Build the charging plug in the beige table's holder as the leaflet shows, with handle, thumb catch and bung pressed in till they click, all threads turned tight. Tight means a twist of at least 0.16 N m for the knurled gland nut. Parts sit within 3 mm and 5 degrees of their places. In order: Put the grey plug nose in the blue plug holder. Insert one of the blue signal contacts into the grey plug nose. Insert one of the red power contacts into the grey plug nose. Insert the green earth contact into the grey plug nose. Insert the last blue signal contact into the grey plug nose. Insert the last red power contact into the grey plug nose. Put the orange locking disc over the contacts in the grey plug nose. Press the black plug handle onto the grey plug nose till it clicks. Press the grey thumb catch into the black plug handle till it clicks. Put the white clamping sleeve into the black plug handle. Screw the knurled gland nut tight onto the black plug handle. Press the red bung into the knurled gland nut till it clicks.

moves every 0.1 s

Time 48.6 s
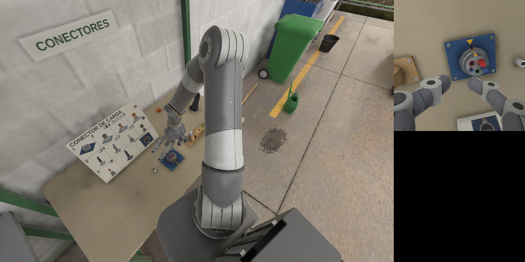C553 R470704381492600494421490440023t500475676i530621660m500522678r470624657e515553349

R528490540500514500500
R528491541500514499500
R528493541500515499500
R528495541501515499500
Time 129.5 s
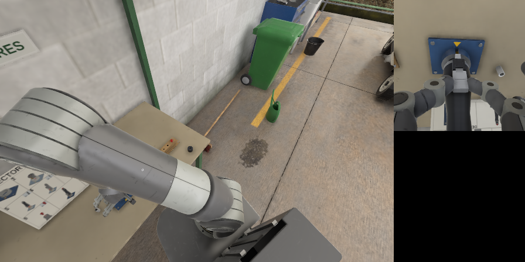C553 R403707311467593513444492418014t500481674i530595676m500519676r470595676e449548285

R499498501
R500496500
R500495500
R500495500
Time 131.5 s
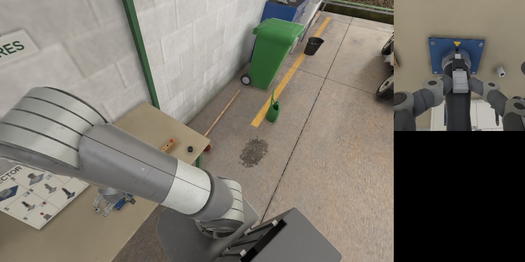C553 R403707311467594513443492418020t500478674i530595676m500522677r470595676e450548285

Rt500493500i500508496m500505500r500509496
Rt500492501i500517491m500506501r500517491
Ri500517491r500519489
Rt500496501i500516490r500515490
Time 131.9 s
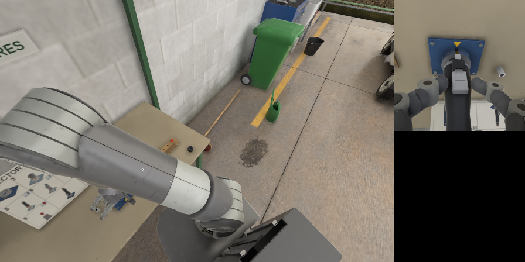C553 R403707311468594513443492418033t500471675i530611668m500527678r470612668e449548285

Ri500514489r500512491
Ri500511491m500501500r500510491
Rr500508493
R500496500i500504497
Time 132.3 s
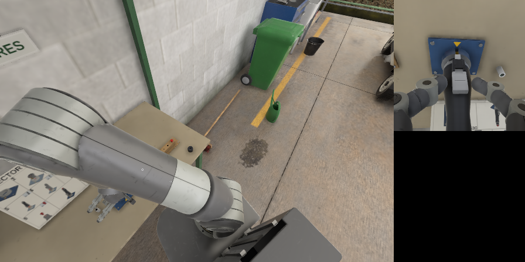C553 R403707311468594513443492418035t500470675i530623658m500528678r470623658e449548285

R500488500
R498482498500503500500i500501499
R493480495499508499500
R487480487498516497500
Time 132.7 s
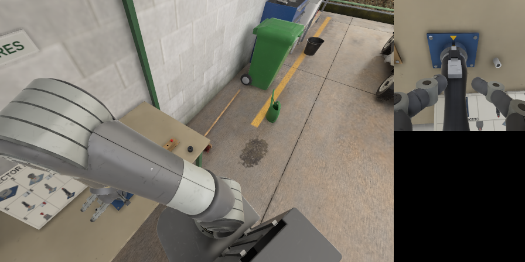C553 R401699310470594515436492424035t500470675i530622659m500528678r470624657e455543283

R483482477496527495500i500503497
R479486470494535495500
R477493470493538495500i500504496
R475504478492539496500
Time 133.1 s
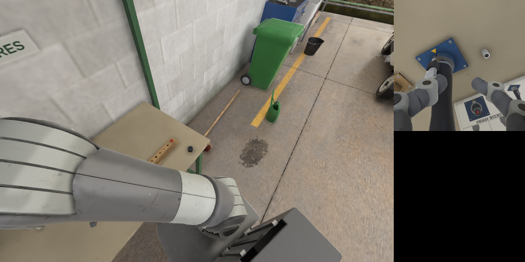C553 R392695298486597518405492469035t500470675i530622659m500528678r470624657e454544269

R471515487491539498500
R468526496491538499500
R467534503491538501500i500503497
R470538506492536502500
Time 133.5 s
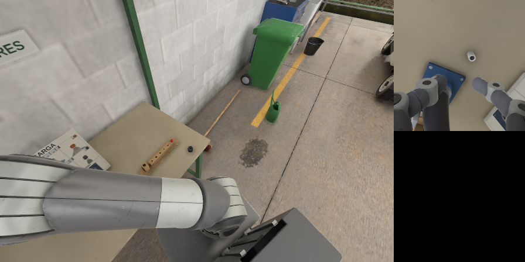C553 R378707296496599510405493529035t500470675i530622660m500528678r470624657e440559266

R474538505493533503500i500503497
R482534504494526504500
R491528503497514503500
R497517502499505502500
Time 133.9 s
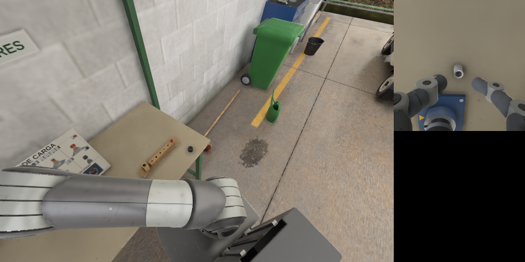C553 R372721297496600504419494559035t500470675i530621660m500528678r470624657e430573269

R500507500i500503497
hold
hold
Ri500503497
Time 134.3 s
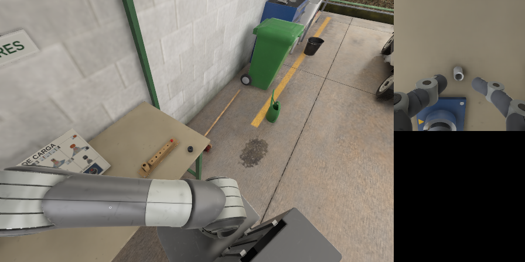C553 R371722297495600504419493559035t500470675i530619662m500528678r470624657e429574270

hold
R500500501i500503497
R500504500i500503497
R499509500i500503497
R499511500i500503497
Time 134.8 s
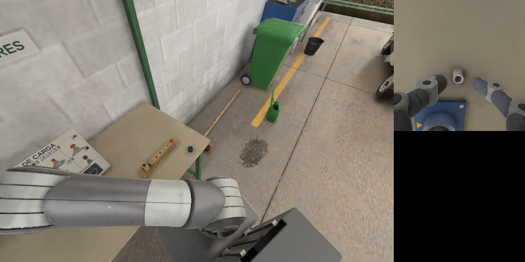C553 R371725297495600504419493559035t500470675i530617663m500528678r470624657e429576270

R499511500i500503497
R500509500
R500506500i500505496
Ri500506495
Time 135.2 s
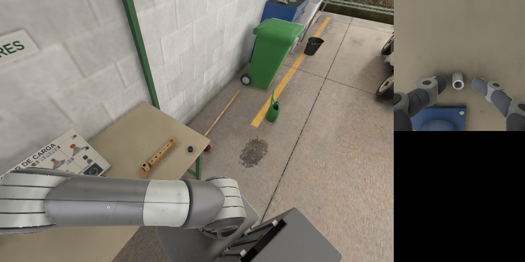C553 R371728297495600504419493559035t500470675i530617664m500528678r470624657e427579271

hold
Ri500505496
Ri500505496
Rt500503500i500506495m500496500
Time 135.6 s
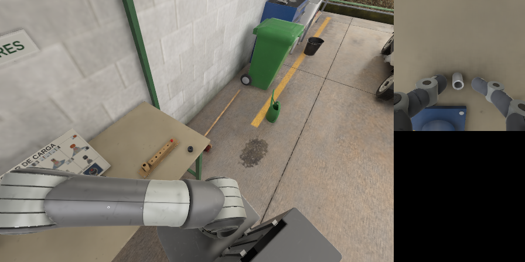C553 R371728297495600504419493559035t500470675i530622660m500528678r470624657e427579271

R501500499t500504500
Rm500496500
R500500499t500504500m500496500
Rt500504500m500496500
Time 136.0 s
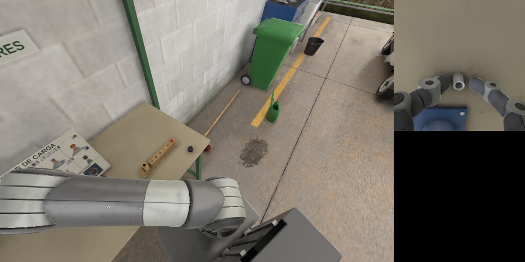C553 R371728297495600504419493559026t500474675i530625657m500523678r470624657e427579270

Rt500504500m500496500
Rt500504500m500496500
Rt500504500m500496500
Rt500504500m500496500
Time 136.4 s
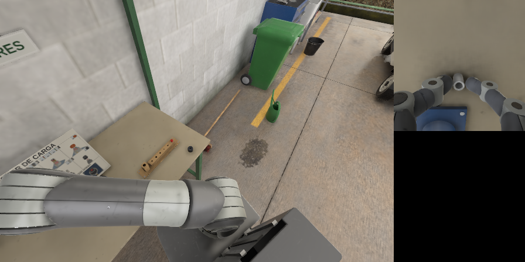C553 R371728297495600504419493559017t500479675i530625657m500519678r470624657e427579270

Rt500504500m500496500
R500499500t500504500m500496500
R500492500t500504500m500496500
R501483500t500502499i500499501m500496498r500499501
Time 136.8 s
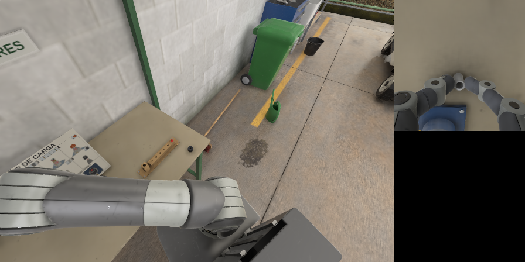C553 R371726297495600504419493559012t500481676i530625657m500517679r470624657e428578270

R502469502t500505498i500496503m500490496r500494505
R503458504t500508497i500492507m500485494r500493506
R504447505t500508497m500487495r500492506e522465494
R506440506t500509497i500492506m500486495r500492506e526463494
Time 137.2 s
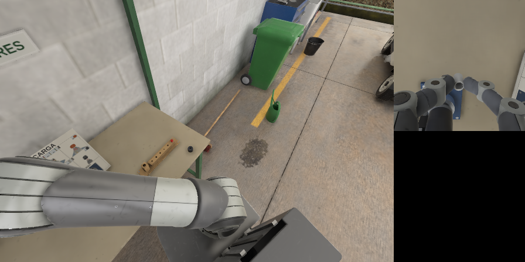C553 R372706298494600504419493559010t500481675i530618663m500515677r470617663e435565269

R506436507i500492506r500492506e530462497
R506433509i500492506r500492505e532464499
R507430510i500492505r500492505e534466499
R509433512r500492505
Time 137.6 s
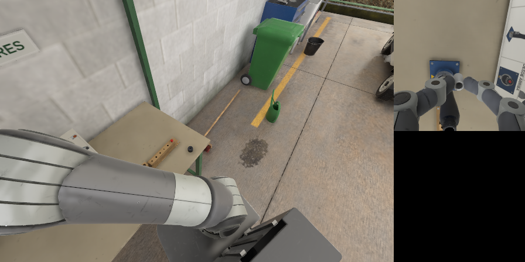C553 R375675302494600504419492559010t500482675i530608670m500515678r470607670e450548268

R521457523i500497502r500492505
R532483536i500495503r500492505
R534499538i500495503r500492504
R529506531i500497501
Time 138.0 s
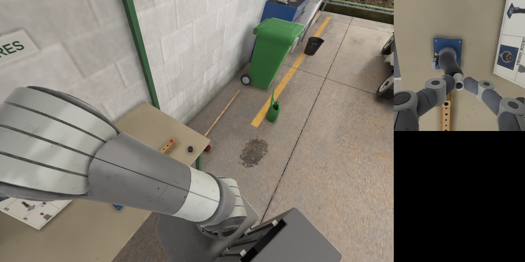C553 R388668316494600504419493559010t500482675i530602673m500515678r470598675e460539274

R518511518i500498501
R507512507i500498501r500497501
R501508502i500496502
R500502501
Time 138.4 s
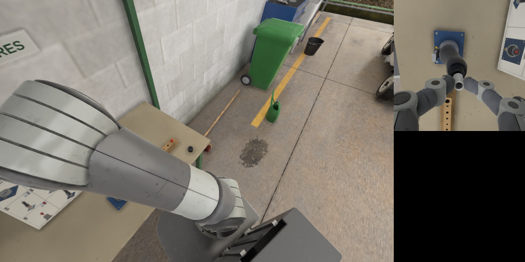C553 R391672319495600504419493559010t500482675i530600675m500515678r470594676e460540277

hold
hold
R500501500i500498501
R501502500501500500500
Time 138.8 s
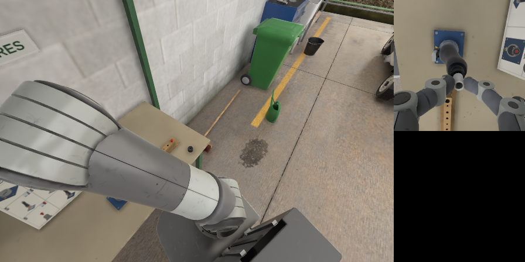C553 R392673319495600504419493559010t500482675i530598675m500515678r470594676e460540277

R501503500
R500503500
R500504500
R500505500
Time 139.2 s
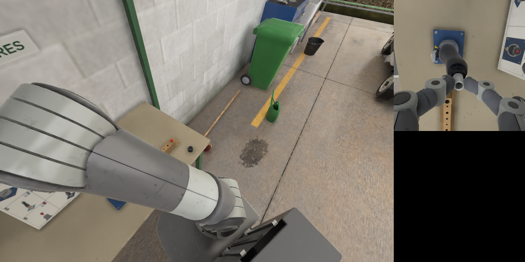C553 R392674319495600505419493559010t500482675i530597676m500515678r470594676e459540277

R501505500
R501506500
R500505501
R500504500
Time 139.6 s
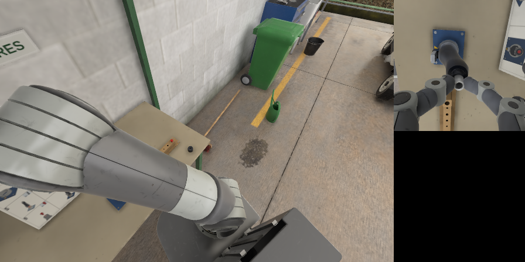C553 R392677320495600505419493559010t500482675i530597676m500515678r470594676e458541277

hold
hold
hold
Rt500504498m500493497
Rt500500499m500499500
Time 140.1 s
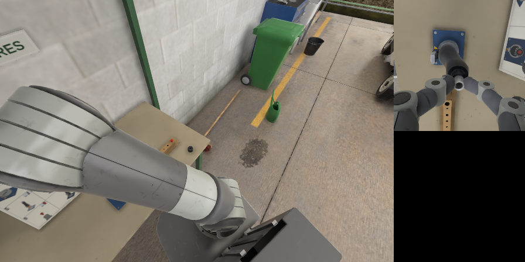C553 R392677319495600505419493559010t500482675i530597676m500515678r470594676e457541277

Rt500498500m500501500
Rt500497500m500503500
Rt500496500m500504499
Rt500492500i500508496m500509500r500509496
